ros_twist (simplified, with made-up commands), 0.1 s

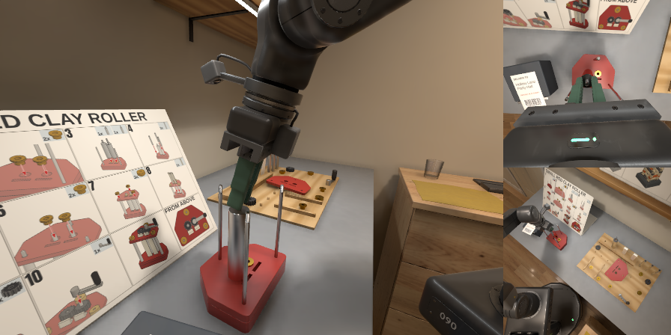R 514 -142 164, 22 -13 -97, -52 -85 0, 16. Base. Camera 561 150 291, -20 -94 -28, -98 19 4

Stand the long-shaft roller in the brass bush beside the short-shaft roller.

twist: {linear: {x: 0.005, y: -0.003, z: 0.023}, angular: {x: 0.00, y: 0.00, z: 0.00}}
gripper: {position: 0.022}
cmd_vel: {linear: {x: 0.000, y: 0.000}, angular: {z: 0.00}}
